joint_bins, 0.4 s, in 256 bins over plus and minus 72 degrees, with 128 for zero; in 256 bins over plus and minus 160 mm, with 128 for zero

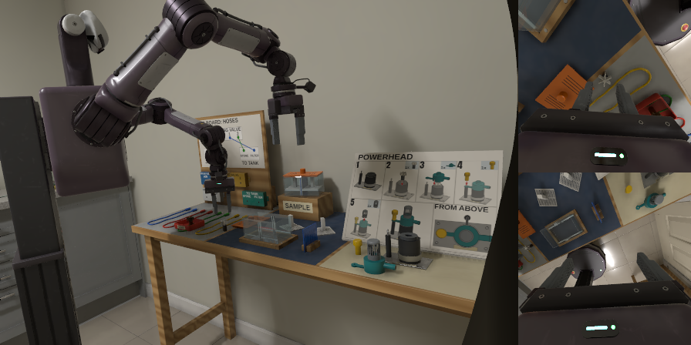R joints -40 146 44 83 -82 40 126, 535 -289 346, 0 0 -100, 0 -100 0, 110. L joints 100 25 -118 96 -66 6 43, 480 105 85, 0 0 -100, -89 46 0, 40. Torso joints 745. Base. Camera -26 -1108 412, 48 86 -15, 86 -50 -10

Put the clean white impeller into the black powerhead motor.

128 128 128 128 128 128 128 255 122 126 126 123 132 125 125 93 128 128 128 128
